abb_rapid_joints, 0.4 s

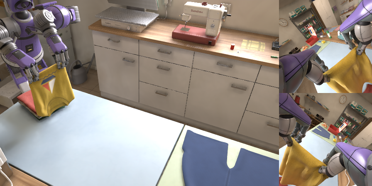R joints 141 44 -94 72 -86 63 -165, 670 -221 274, 8 8 -99, 96 27 9, 2, tips 21 33 125, 21 51 126, 8 48 125, -13 47 122. L joints 135 1 -83 60 66 -79 59, 654 -91 273, 9 -6 -99, -100 3 -9, 3, tips 13 -33 125, 21 -50 125, 5 -52 127, -13 -49 123. Torso joints 391. Base. Camera 1596 -506 850, -56 56 -61, 71 70 0
T_ROB_R: MoveAbsJ [140.6,43.8,-94.4,71.8,-85.7,62.6,-165.2], vmax, fine, tool0;
T_ROB_R: g_MoveTo 1.6;
T_ROB_R: Set_thumb [21.3,33.3,125.4];
T_ROB_R: Set_index [21.5,51.2,125.9];
T_ROB_R: Set_middle [8.0,48.4,125.2];
T_ROB_R: Set_ring [-12.7,47.0,122.0];
T_ROB_L: MoveAbsJ [135.1,0.8,-82.7,59.6,65.7,-78.9,59.0], vmax, fine, tool0;
T_ROB_L: g_MoveTo 2.7;
T_ROB_L: Set_thumb [12.8,-32.9,125.1];
T_ROB_L: Set_index [21.4,-49.6,125.4];
T_ROB_L: Set_middle [5.2,-51.6,127.3];
T_ROB_L: Set_ring [-12.9,-49.3,122.8];
Set_torso [390.6];
Set_base [0.0,0.0,0.0];

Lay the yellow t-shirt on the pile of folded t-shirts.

T_ROB_R: MoveAbsJ [141.1,51.2,-94.6,84.3,-89.2,60.5,-159.6], vmax, fine, tool0;
T_ROB_R: g_MoveTo 0.0;
T_ROB_R: Set_thumb [20.5,75.4,104.2];
T_ROB_R: Set_index [18.5,25.6,112.8];
T_ROB_R: Set_middle [4.5,38.1,119.3];
T_ROB_R: Set_ring [-12.6,47.6,121.8];
T_ROB_L: MoveAbsJ [134.9,4.4,-83.4,72.3,62.7,-81.8,67.3], vmax, fine, tool0;
T_ROB_L: g_MoveTo 0.0;
T_ROB_L: Set_thumb [20.5,-74.5,104.0];
T_ROB_L: Set_index [18.3,-25.4,112.7];
T_ROB_L: Set_middle [5.5,-36.1,119.2];
T_ROB_L: Set_ring [-12.4,-47.3,121.8];
Set_base [0.0,-0.1,0.0];
